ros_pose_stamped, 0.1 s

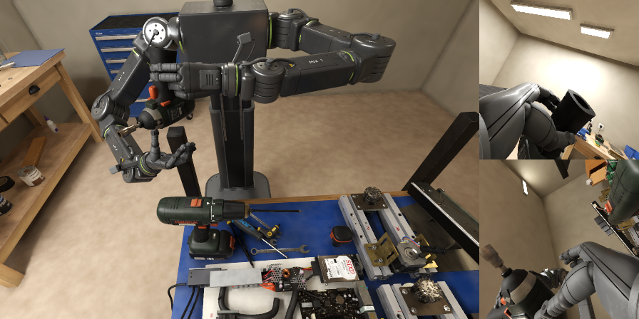R 492 -135 370, -19 37 91, 62 77 -18, 81, tips 13 -10 103, 18 89 104, 3 90 105, -11 90 102, -24 88 86. L 450 -116 503, -51 -85 -16, -76 53 -37, 39, tips 12 -12 105, 19 -65 105, 4 -63 105, -9 -36 47, -18 -35 43. Camera 906 22 699, -71 0 -71, 4 100 -4
right_pose: {position: {x: 0.4917, y: -0.1350, z: 0.3697}, orientation: {x: -0.148, y: -0.151, z: -0.308, w: 0.928}}
right_gripper: {position: 0.0806}
right_thumb: {thumb_x: 0.0126, thumb_y: -0.0104, thumb_z: 0.1033}
right_index: {index_x: 0.0177, index_y: 0.0890, index_z: 0.1043}
right_middle: {middle_x: 0.0033, middle_y: 0.0896, middle_z: 0.1053}
right_ring: {ring_x: -0.0105, ring_y: 0.0899, ring_z: 0.1022}
right_little: {little_x: -0.0236, little_y: 0.0879, little_z: 0.0857}
left_pose: {position: {x: 0.4499, y: -0.1156, z: 0.5026}, orientation: {x: 0.241, y: -0.722, z: 0.421, w: 0.493}}
left_gripper: {position: 0.0394}
left_thumb: {thumb_x: 0.0124, thumb_y: -0.0124, thumb_z: 0.1045}
left_index: {index_x: 0.0187, index_y: -0.0654, index_z: 0.1054}
left_middle: {middle_x: 0.0041, middle_y: -0.0633, middle_z: 0.1052}
left_ring: {ring_x: -0.0088, ring_y: -0.0362, ring_z: 0.0469}
left_little: {little_x: -0.0182, little_y: -0.0347, little_z: 0.0426}

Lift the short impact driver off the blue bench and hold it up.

right_pose: {position: {x: 0.4904, y: -0.1342, z: 0.3708}, orientation: {x: -0.148, y: -0.151, z: -0.308, w: 0.927}}
right_thumb: {thumb_x: 0.0125, thumb_y: -0.0103, thumb_z: 0.1033}
left_pose: {position: {x: 0.4489, y: -0.1145, z: 0.5040}, orientation: {x: 0.240, y: -0.722, z: 0.422, w: 0.493}}
left_gripper: {position: 0.0246}
left_thumb: {thumb_x: 0.0163, thumb_y: -0.0524, thumb_z: 0.0896}
left_index: {index_x: 0.0178, index_y: -0.0444, index_z: 0.1003}
left_middle: {middle_x: 0.0042, middle_y: -0.0437, middle_z: 0.0972}
left_ring: {ring_x: -0.0090, ring_y: -0.0364, ring_z: 0.0468}
left_little: {little_x: -0.0179, little_y: -0.0347, little_z: 0.0426}
